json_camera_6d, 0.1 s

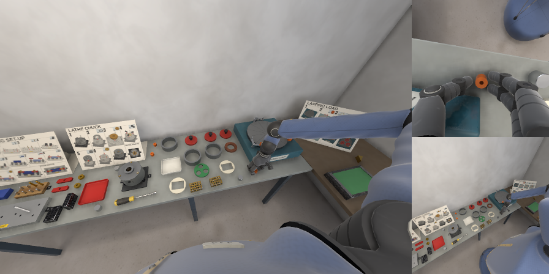R 341 225 930, 1 69 73, -95 23 -21, 32, tips 0 -28 177, 15 26 179, -15 27 178. Base. Head -12 46. Camera 849, 0 -69 -72
{"arm": {"position": [0.341, 0.225, 0.930], "rotation": [0.312, 0.690, -0.653, -0.950, 0.232, -0.209], "gripper": 0.032, "thumb": [0.000, -0.028, 0.177], "index": [0.015, 0.026, 0.179], "middle": [-0.015, 0.027, 0.178]}, "base": [0.000, 0.000, 0.000], "head": [-0.211, 0.803]}

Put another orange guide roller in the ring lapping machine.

{"arm": {"position": [0.341, 0.224, 0.930], "rotation": [0.312, 0.691, -0.652, -0.950, 0.231, -0.209], "gripper": 0.026, "thumb": [0.000, -0.023, 0.177], "index": [0.015, 0.020, 0.179], "middle": [-0.015, 0.021, 0.178]}, "base": [0.000, 0.000, 0.000], "head": [-0.208, 0.804]}
